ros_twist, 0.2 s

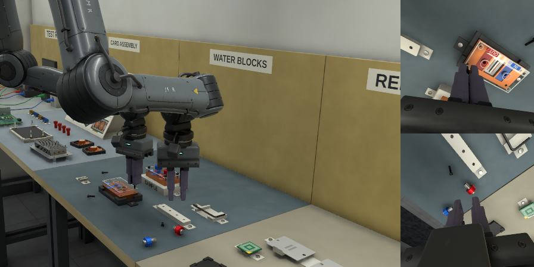R 292 -270 101, 0 0 -100, 86 -51 0, 18. L 310 -38 62, 0 0 -100, -34 94 0, 6. Base. Camera -278 -1084 505, 59 76 -25, 79 -61 3

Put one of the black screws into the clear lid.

right_twist: {linear: {x: 0.000, y: 0.000, z: 0.000}, angular: {x: 0.00, y: 0.00, z: 0.00}}
right_gripper: {position: 0.018}
left_twist: {linear: {x: -0.001, y: 0.000, z: -0.023}, angular: {x: 0.00, y: 0.00, z: 0.00}}
left_gripper: {position: 0.000}
cmd_vel: {linear: {x: 0.000, y: 0.000}, angular: {z: 0.00}}
